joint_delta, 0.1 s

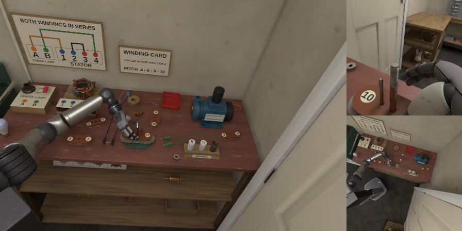R joints 49 30 -92 83 -105 92 -53, 21 -617 88, -52 -44 -73, -67 75 2, 69, tips 13 -1 105, 20 80 105, 5 81 106, -8 34 59. Torso joints 765. Base. Camera -467 -92 921, 36 -61 -71, -80 -60 12

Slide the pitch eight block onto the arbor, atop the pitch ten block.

R500491466640570385292501t500500500i500500500m500501499r500500498 B500500500
